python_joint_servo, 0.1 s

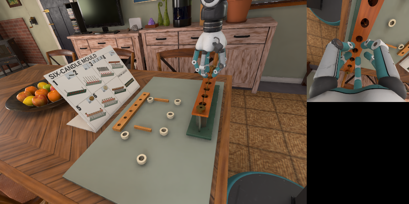R joints 6 17 133 0 31 19, 434 -40 195, -1 0 -100, 90 -43 -1, 36, tips 0 -26 146, 24 -8 147, 15 21 147, -15 21 147, -25 -8 147. Torso joints 756. Base. Camera 275 525 455, 52 -64 -56, -82 -56 -12
arm.servo_j([0.109, 0.290, 2.318, 0.001, 0.541, 0.333])
arm.gripper.move(0.036)
arm.move_thumb(0.000, -0.026, 0.146)
arm.move_index(0.024, -0.008, 0.147)
arm.move_middle(0.015, 0.021, 0.147)
arm.move_ring(-0.015, 0.021, 0.147)
arm.move_little(-0.025, -0.008, 0.147)
torso.move(0.756)
base.move(0.000, 0.000, 0.000)

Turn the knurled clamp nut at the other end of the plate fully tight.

arm.servo_j([0.176, 0.311, 2.292, -0.006, 0.541, -0.104])
arm.move_index(0.024, -0.008, 0.146)
arm.move_middle(0.016, 0.020, 0.147)
arm.move_little(-0.024, -0.008, 0.147)
